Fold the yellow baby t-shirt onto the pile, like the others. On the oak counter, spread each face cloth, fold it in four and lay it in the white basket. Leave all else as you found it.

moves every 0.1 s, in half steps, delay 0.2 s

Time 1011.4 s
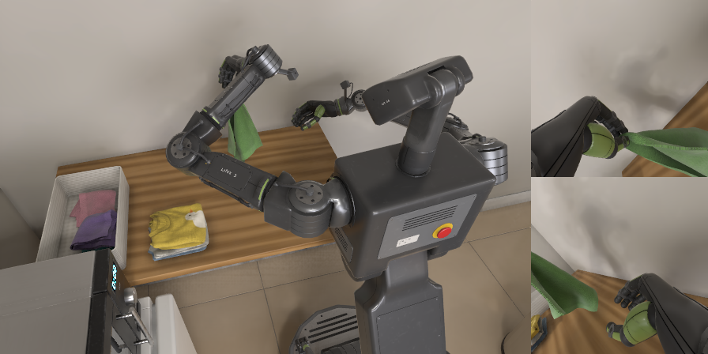C545 R521703521426542447442500581033t515523625i521571625m504571625r488572621l472574610e635691485 L470654501450586513516524404000t516462625i521447626m504447626r488453622l472451609e448652423

hold
hold
hold
hold
hold
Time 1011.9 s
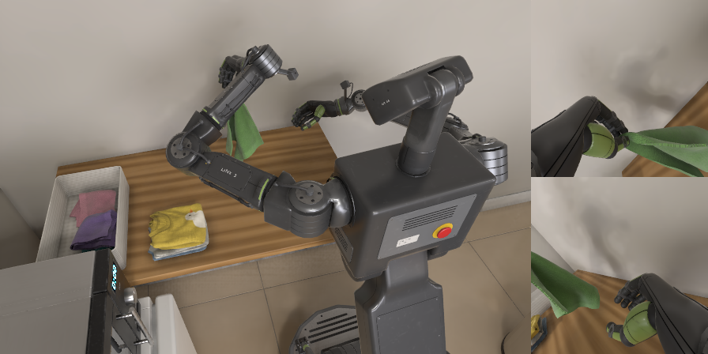C545 R521703521426542447442500581033t515523625i521571625m504571625r488572621l472574610e635691485 L470654501450586513516524404000t516462625i521447626m504447626r488453622l472451609e448652423

hold
hold
hold
hold
hold
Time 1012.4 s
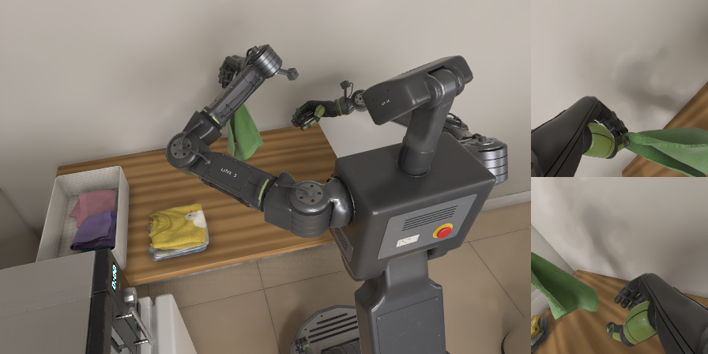C545 R521703521426542447442500581033t515523625i521571625m504571625r488572621l472574610e635691485 L470654501450586513516524404000t516462625i521447626m504447626r488453622l472451609e448652423

hold
hold
hold
hold
hold
